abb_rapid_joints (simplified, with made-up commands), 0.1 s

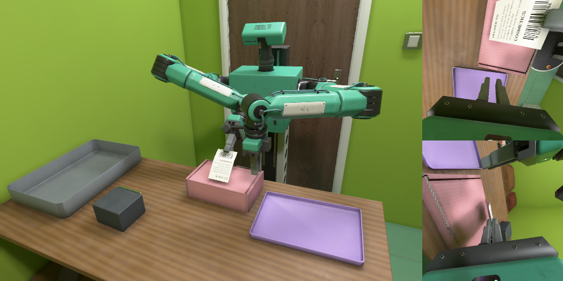R joints 118 14 -111 118 50 -85 25, 595 5 161, 86 -5 -50, 50 -4 86, 0. L joints 104 27 -93 80 102 -96 -38, 663 129 145, -1 0 -100, -100 2 1, 14. Torso joints 529. Base. Camera 1400 345 621, -81 -40 -43, -42 91 -7
T_ROB_R: MoveAbsJ [118.2,13.9,-110.8,117.7,50.2,-84.8,24.7], v10, fine, tool0;
T_ROB_R: g_MoveTo 0.1;
T_ROB_L: MoveAbsJ [104.3,26.8,-93.3,80.3,102.0,-95.5,-37.6], v10, fine, tool0;
T_ROB_L: g_MoveTo 14.4;
Set_torso [529.0];
Set_base [0.0,0.0,0.0];

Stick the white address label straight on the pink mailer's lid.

T_ROB_R: MoveAbsJ [117.4,13.7,-111.5,117.7,49.1,-84.9,25.4], v40, fine, tool0;
T_ROB_R: g_MoveTo 0.0;
T_ROB_L: MoveAbsJ [104.0,24.9,-93.1,79.3,101.9,-95.4,-36.6], v80, fine, tool0;
